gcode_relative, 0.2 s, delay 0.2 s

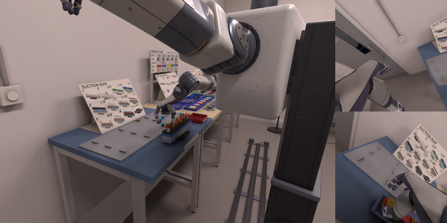R 419 1 967, 0 0 -100, 96 29 0, 51, tips 16 14 125, 24 79 125, 6 80 125, -10 40 66, -21 39 60. L 353 353 1378, 0 0 -100, -88 -48 0, 96, tips 15 12 123, 21 -106 124, 4 -106 125, -13 -107 122, -28 -104 102. Base. Camera -115 624 1257, 62 -74 -28, -77 -64 1

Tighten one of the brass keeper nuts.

T1 G91 G1 X-2.8 Y-12.6 Z3.0 A3.2 B1.3 C12.9 S37.8
T1 M100 (thumb) 0.0 3.8 -0.4
T1 M100 (index) 0.0 -1.7 -0.5
T1 M100 (middle) 0.0 -2.3 0.0
T1 M100 (ring) 0.0 0.0 -1.2
T1 M100 (little) 0.2 -0.5 -1.2
